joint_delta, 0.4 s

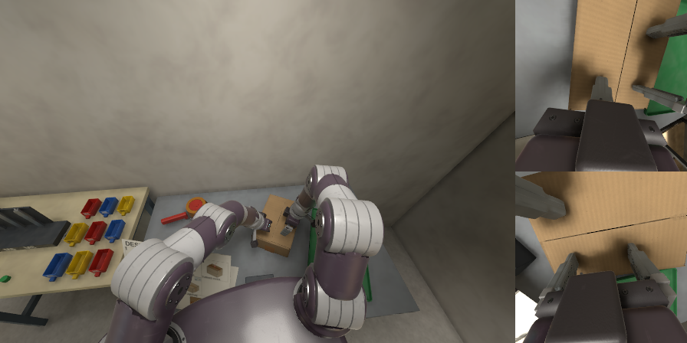R joints 22 30 70 63 45 19 -118, 412 -271 119, 14 19 -97, 80 -60 0, 94. L joints -41 46 60 44 55 12 -47, 419 -169 121, 17 -38 -91, -60 -77 21, 0. Torso joints 865. Base. Camera 18 -18 961, 66 -18 -73, -26 -97 0

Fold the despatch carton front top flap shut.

R526457492539473512508501 L497467482540484506523501 B500500500
